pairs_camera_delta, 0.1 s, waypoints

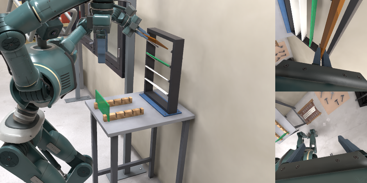R -106 -118 871, -4 92 40, 5 40 -91, 110. L 48 -299 1527, 81 51 28, 55 -83 -9, 6. Base. Camera 765, 4 -92 -40

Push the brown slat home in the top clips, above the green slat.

R: position x=+0 y=+0 z=+0 | L: position x=+11 y=+4 z=+9 rotation rx=+0.2 ry=+0.5 rz=+0.1 grip=-6
